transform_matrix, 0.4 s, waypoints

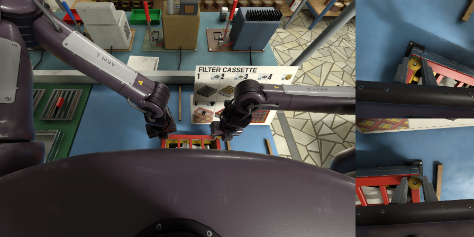R 299 -186 85, 0 0 -100, 2 -100 0, 27. L 302 64 85, 0 0 -100, 28 -96 -1, 23. Base. Camera 116 -2 668, 42 0 -91, 1 -100 0
right matrix: 1.000 0.018 -0.003 0.299 0.018 -1.000 -0.001 -0.186 -0.003 0.001 -1.000 0.085; gripper: 0.027
left matrix: 0.959 0.285 -0.005 0.302 0.285 -0.959 0.005 0.064 -0.003 -0.006 -1.000 0.085; gripper: 0.023
base: 0.000 0.000 0.000

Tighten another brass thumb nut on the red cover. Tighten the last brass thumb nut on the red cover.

right matrix: 1.000 0.023 -0.004 0.300 0.023 -1.000 0.000 -0.185 -0.004 0.000 -1.000 0.084; gripper: 0.040
left matrix: 0.961 0.277 -0.003 0.302 0.277 -0.961 -0.001 0.064 -0.004 0.000 -1.000 0.085; gripper: 0.040
